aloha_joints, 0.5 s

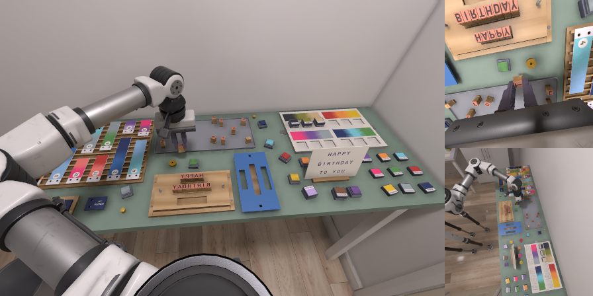R joints -55 99 91 107 82 86 -46, 726 14 79, 2 0 -100, 10 100 0, 16. Torso joints 581. Base. Head -13 48. Camera 247 -17 571, 65 -15 -74, -22 -98 0
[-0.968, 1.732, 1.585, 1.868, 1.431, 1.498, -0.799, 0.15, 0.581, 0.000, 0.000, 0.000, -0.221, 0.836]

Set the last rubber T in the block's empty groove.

[-1.125, 1.824, 1.570, 2.289, 1.380, 1.399, -2.133, 0.08, 0.581, 0.000, 0.000, 0.000, -0.221, 0.836]
